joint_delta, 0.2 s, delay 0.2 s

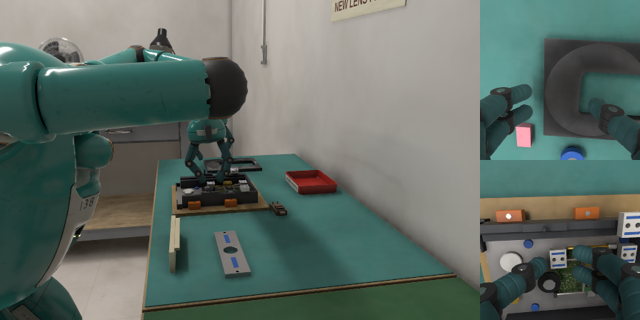R joints 117 20 -74 95 89 -88 94, 392 128 48, 7 4 -100, 99 10 8, 25, tips 0 -21 145, 12 21 147, -12 20 147. L joints 82 101 -60 120 -80 82 45, 403 368 43, -4 0 -100, 100 7 -4, 56, tips 0 37 145, 12 -36 146, -12 -36 147. Torso joints 407. Base. Camera 372 -767 324, 10 96 -26, 99 -10 0

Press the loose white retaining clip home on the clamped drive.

R522490485486468489511501t500500500i500500500m500499500 L500500500500500501501501t500500500i500500500m500500500 B500500500
